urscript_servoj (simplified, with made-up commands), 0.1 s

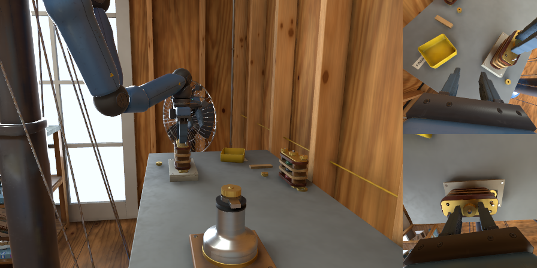R joints -47 17 90 0 -106 -140, 387 118 988, 0 0 -100, 12 -99 0, 39. L joints 30 5 103 37 -108 95, 462 290 1014, 23 -52 -82, -91 -41 0, 45. Torso joints 832. Base. Camera 312 -972 1227, 13 97 -20, 99 -14 0
right: servoj([-0.8256, 0.2892, 1.5649, 0.0038, -1.8555, -2.4374])
right: rq_move(150)
left: servoj([0.5260, 0.0855, 1.7905, 0.6410, -1.8843, 1.6644])
left: rq_move(134)
set_torso([0.832])
set_base([0.000, 0.000, 0.0000])

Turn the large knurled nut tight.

right: servoj([-0.8282, 0.2906, 1.5620, 0.0027, -1.8556, -2.8713])
right: rq_move(213)
set_base([0.000, 0.000, -0.0002])
